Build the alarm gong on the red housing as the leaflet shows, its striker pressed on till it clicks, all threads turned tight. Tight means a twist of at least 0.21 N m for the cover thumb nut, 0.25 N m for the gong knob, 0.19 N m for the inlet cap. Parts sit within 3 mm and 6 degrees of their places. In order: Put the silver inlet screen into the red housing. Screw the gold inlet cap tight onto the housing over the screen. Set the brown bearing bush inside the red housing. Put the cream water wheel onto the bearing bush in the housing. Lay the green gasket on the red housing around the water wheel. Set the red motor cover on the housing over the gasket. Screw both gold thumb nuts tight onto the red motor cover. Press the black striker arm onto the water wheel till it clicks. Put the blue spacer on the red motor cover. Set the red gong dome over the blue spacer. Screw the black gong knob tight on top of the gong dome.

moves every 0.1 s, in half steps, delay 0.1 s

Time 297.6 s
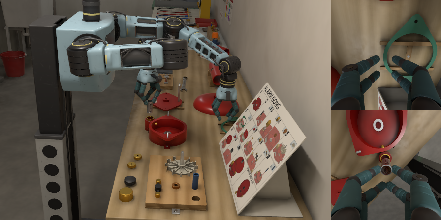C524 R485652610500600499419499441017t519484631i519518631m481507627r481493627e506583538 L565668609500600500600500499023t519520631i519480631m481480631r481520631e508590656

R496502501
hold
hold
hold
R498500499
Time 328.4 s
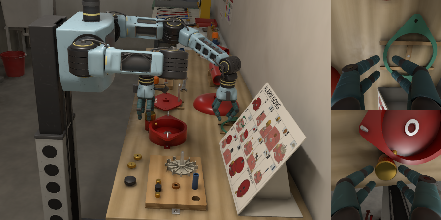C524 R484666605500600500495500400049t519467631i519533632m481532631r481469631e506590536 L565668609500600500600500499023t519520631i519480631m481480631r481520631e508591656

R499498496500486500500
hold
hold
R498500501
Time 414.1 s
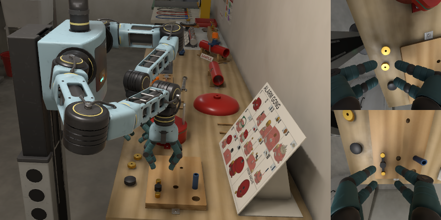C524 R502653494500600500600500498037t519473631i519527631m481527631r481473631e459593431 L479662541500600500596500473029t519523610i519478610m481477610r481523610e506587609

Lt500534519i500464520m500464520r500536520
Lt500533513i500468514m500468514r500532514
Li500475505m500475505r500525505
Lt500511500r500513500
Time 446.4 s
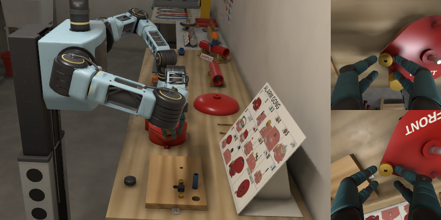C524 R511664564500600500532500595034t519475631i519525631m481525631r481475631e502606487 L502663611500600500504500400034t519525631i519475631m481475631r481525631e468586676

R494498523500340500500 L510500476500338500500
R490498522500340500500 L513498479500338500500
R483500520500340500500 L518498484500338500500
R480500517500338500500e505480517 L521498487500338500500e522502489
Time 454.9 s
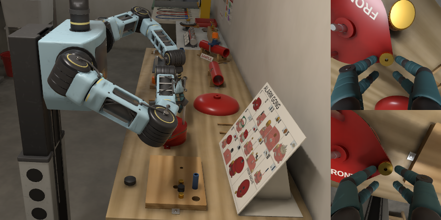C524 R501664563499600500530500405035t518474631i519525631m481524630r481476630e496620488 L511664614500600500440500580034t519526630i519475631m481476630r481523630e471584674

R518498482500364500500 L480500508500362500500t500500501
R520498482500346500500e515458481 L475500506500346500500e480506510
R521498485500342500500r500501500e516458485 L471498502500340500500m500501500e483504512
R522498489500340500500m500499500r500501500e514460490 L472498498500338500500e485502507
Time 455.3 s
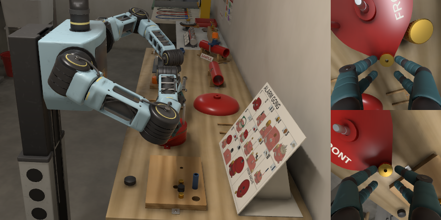C524 R504664561500600500580500440034t519475631i519525631m481526631r481474631e498616486 L508664615500600500404500529034t518525631i519475631m481474631r481526631e468586676

R522498497500340500500e514464498 L472498492500338500500e491504505
R524498503500340500500e512466505 L475500487500338500500e498504501
R523498508500340500500e511470509 L480500481500338500500e506504498
R520498511500340500500e510472514 L485498477500338500500e513502494
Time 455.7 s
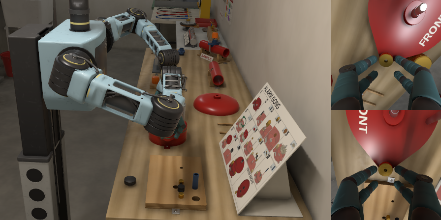C524 R508664561500600500597500525034t519475631i519525631m481525631r481475631e500610485 L504664615500600500418500443034t518525631i519475631m481475631r481526631e466586677

R515500516500340500500e510474518 L488498474500338500500e519502492
R512498519500338500500e509476522 L494498473500338500500e522502489
R504498522500338500500e508480525 L498498473500338500500e523502487
R501498523500340500500e508480525 L505498474500338500500e527500486
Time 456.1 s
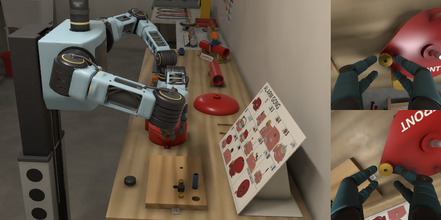C524 R511664563500600500542500591034t519475631i519525631m481525631r481475631e502605487 L502664611500600500493500400034t518525631i519475631m481475631r481526631e468587676

R494498523500340500500e508480525 L510500476500338500500e529500487
R490498522500340500500e506482525 L515500479500338500500
R483498520500340500500e504484520 L518498484499338498500
R480500517500340500500e503484518 L521498487499338498500
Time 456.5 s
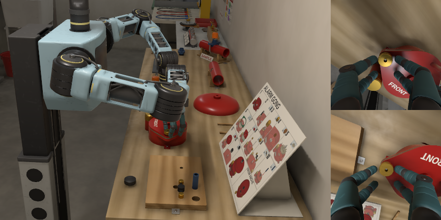C524 R511664567500600500456500590034t519475631i519525631m481525631r481475631e503602491 L504664608499600500574500432034t518525631i519475631m481475631r481526631e472587673

R476500511500340500500e503486510 L523498493500338500500
R475500506500340500500e503486510 L523500499500338500500
R473498500500340500500e502486501 L523498506500338500500
R474498495500340500500e502486499 L520498511500338500500
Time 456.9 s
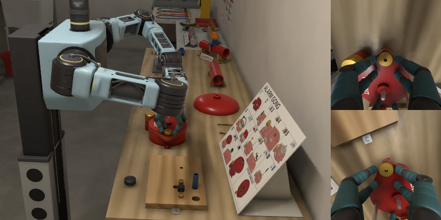C524 R508664570500600500403500523034t519475631i519525631m481525631r481475631e503600494 L508664606500600500599500515034t518525631i519475631m481475631r481526631e475587672

R474498489500340500500e502484493 L517498516500338500500
R476500484500340500500e502486491 L512498517500338500500
R480500481500340500500e502484485 L506498521500338500500
R483498480500350500500 L502498520500350500500
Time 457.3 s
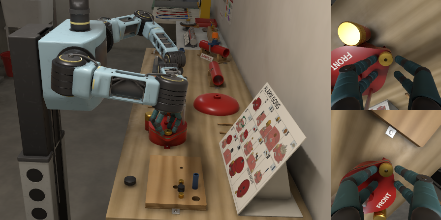C524 R504664569500600500421500439034t519475631i519525631m481525631r481475631e504597493 L511664609500600500550500587034t518525631i519475631m481475631r481526631e474588672

R490498482500394500500 L500500515500394500500
R495498489500440500500 L498500509502442499500
hold
hold
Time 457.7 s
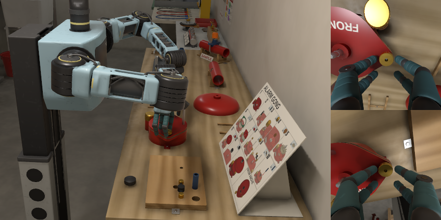C524 R502664566500600500476500403034t519475631i519525631m481525631r481475631e504595491 L512664612500600500485500599034t518525631i519475631m481475631r481526631e472589674

R498500499 L498498499500498500500
hold
Rt500501500i500499500m500499500r500501500 Lt500498499i500501500r500499500
Rt500512500i500489500m500488500r500512500 Lt500487499i500511500m500511500r500488500
Rt500512500 Lt500488500
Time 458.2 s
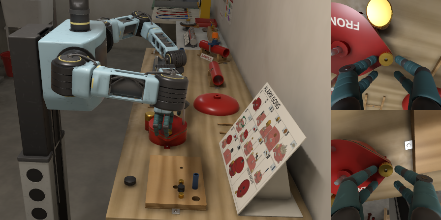C524 R502664566500600500479500402033t519475631i519525631m481525631r481475631e504595491 L512664612500600500482500598034t518525631i519475631m481475631r481525631e471589674

R496498499t500508500i500489500m500489500r500511500 Lt500490500i500511500m500511500r500488500
Rt500506497i500491497m500493497r500507497 Lt500495497i500509496m500506497r500494497
R497500497t500516492i500475488m500481489r500520489 Lt500485492i500525488m500519490r500481490
Rt500526485i500462476m500470479r500530479 L499500496t500475486i500537477m500530480r500471480
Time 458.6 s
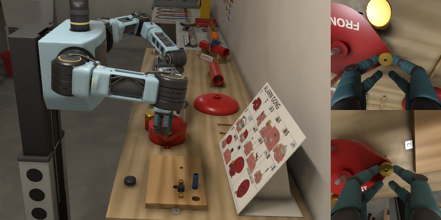C524 R502664566500600500479500402022t519482632i519520632m481513631r481487631e504595491 L512664612500600500482500598022t518518632i519480632m481486630r481513630e471588674

Rt500527485i500462475m500473481r500527480 Lt500474486i500538476m500527481r500473481
Rt500529485i500460475m500475483r500525483 Lt500472485i500539475m500525483r500476483
R499498502500532500500r500525483 L498498492500532500500t500472486m500524484r500476484
R503498510500580500500 L497496484500580500500
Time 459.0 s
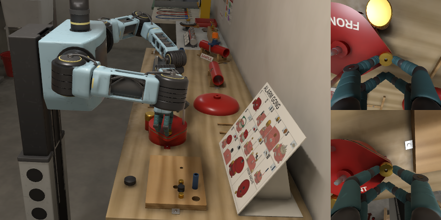C524 R502664566500600500479500402019t519483630i519518631m481505626r481495626e504595491 L512664612500600500482500598019t518517630i519482631m481495626r481505626e471589674

R507498515500624500500i500460474 L495496476500624500500
R511498515502648499500e499512517 L490496474500648500500e519494488
R517498514502656499500 L486496475500658500500e517494488
R519498509502660499500 L481496479500660500500e512490490
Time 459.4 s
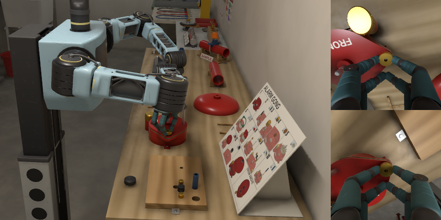C524 R503664568500600500432499427019t519483630i519518631m481505626r481495626e504597493 L511664609500600500536500593019t519517630i519482631m481495626r481505626e473589673

R520498504500660500500 L478496482502662499500e509496495
R523498499500660500500 L475496487502662499500e502496499
R521498494499660498500 L473496494500662500500e494496502
R520498490499662498500 L473496500500662500500e490494503
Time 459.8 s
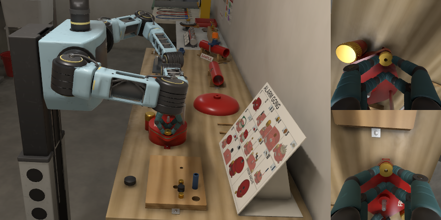C524 R507664570499600500400499506019t519483630i519518631m481505626r481495626e503599494 L508664606500600500595500531019t519517630i519482631m481495626r481505626e475588672

R518498484499662498500 L475496506500662500500e487494506
R515498481500662500500 L476498511500662500500e482496510
R510498476500660500500 L480496517500662500500e477494513
R505498475500660500500 L485498519500662500500
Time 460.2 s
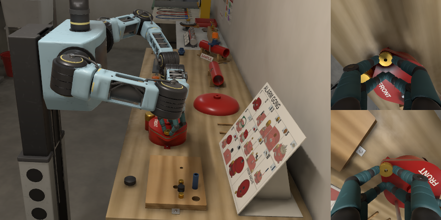C524 R510664568500600500442500582019t519483630i519518631m481505626r481495626e503602492 L504664607500600500584500445019t519517630i519482631m481495626r481505626e472587673

R499498475500660500500 L490498522501662498500
R494498475500660500500 L495498525499662498500
R489498476500662500500 L501496525499662498500
R485498477500662500500e492522480 L507496523500662500500e483496507
